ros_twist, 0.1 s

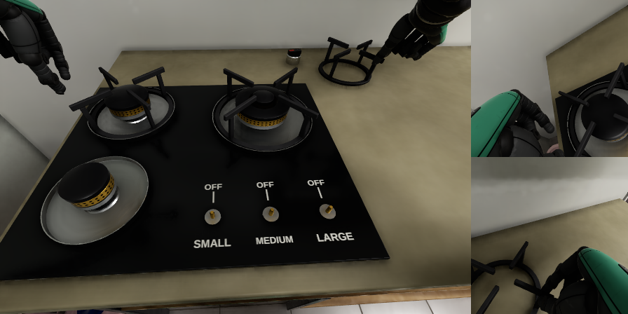R 704 -342 64, 28 20 -94, 57 -82 0, 0, tips 16 42 124, 18 57 125, 6 44 70, -10 40 62, -21 39 56. L 549 263 109, 0 0 -100, -97 -26 0, 13, tips 15 -27 124, 15 -66 126, 6 -43 74, -10 -40 66, -22 -39 59. Base. Camera 241 -2 284, 63 -2 -77, -2 -100 1

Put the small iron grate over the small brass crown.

right_twist: {linear: {x: -0.093, y: -0.003, z: 0.000}, angular: {x: 0.00, y: -0.02, z: -0.34}}
right_gripper: {position: 0.000}
right_thumb: {thumb_x: 0.000, thumb_y: 0.000, thumb_z: 0.000}
right_index: {index_x: 0.000, index_y: 0.000, index_z: 0.000}
right_middle: {middle_x: 0.002, middle_y: 0.000, middle_z: -0.017}
right_ring: {ring_x: 0.001, ring_y: -0.001, ring_z: -0.012}
right_little: {little_x: 0.000, little_y: 0.000, little_z: 0.000}
left_twist: {linear: {x: 0.000, y: 0.000, z: 0.000}, angular: {x: 0.00, y: 0.00, z: 0.00}}
left_gripper: {position: 0.013}
left_thumb: {thumb_x: 0.000, thumb_y: 0.000, thumb_z: 0.000}
left_index: {index_x: 0.000, index_y: 0.000, index_z: 0.000}
left_middle: {middle_x: 0.000, middle_y: 0.000, middle_z: 0.000}
left_ring: {ring_x: 0.000, ring_y: 0.000, ring_z: 0.000}
left_little: {little_x: 0.000, little_y: 0.000, little_z: 0.000}
cmd_vel: {linear: {x: 0.000, y: 0.000}, angular: {z: 0.00}}
